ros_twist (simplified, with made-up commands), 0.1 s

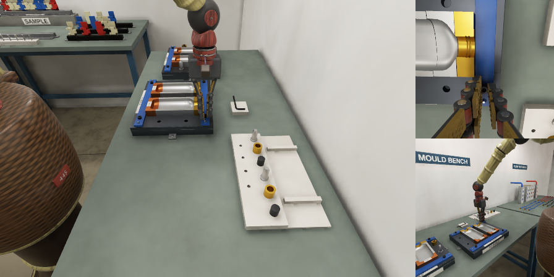R 565 258 67, 1 -8 -100, 98 18 -1, 9. Camera 629 -334 481, -7 74 -67, 100 9 -1

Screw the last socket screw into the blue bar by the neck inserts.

twist: {linear: {x: 0.000, y: 0.000, z: 0.000}, angular: {x: -0.01, y: -0.16, z: -2.16}}
gripper: {position: 0.000}
